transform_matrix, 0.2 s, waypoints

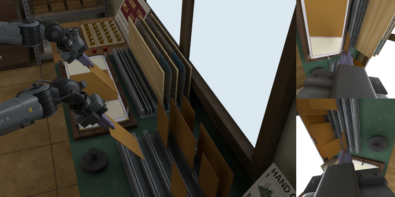R 444 -183 237, 57 0 -82, -82 0 -57, 1. L 445 184 237, 57 0 -82, 82 1 57, 1. Base. Camera 319 -997 1021, 23 74 -64, 95 -30 0
right matrix: -0.002 -0.820 0.572 0.444 -1.000 0.000 -0.003 -0.183 0.002 -0.572 -0.820 0.237; gripper: 0.001
left matrix: -0.005 0.820 0.573 0.445 1.000 0.006 0.000 0.184 -0.003 0.573 -0.820 0.237; gripper: 0.001
base: 0.000 0.000 0.000

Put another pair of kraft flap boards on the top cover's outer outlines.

right matrix: -0.002 -0.820 0.572 0.444 -1.000 0.000 -0.004 -0.183 0.003 -0.572 -0.820 0.236; gripper: 0.000
left matrix: -0.006 0.820 0.572 0.445 1.000 0.006 0.001 0.184 -0.002 0.572 -0.820 0.237; gripper: 0.000
base: -0.002 0.062 -0.002
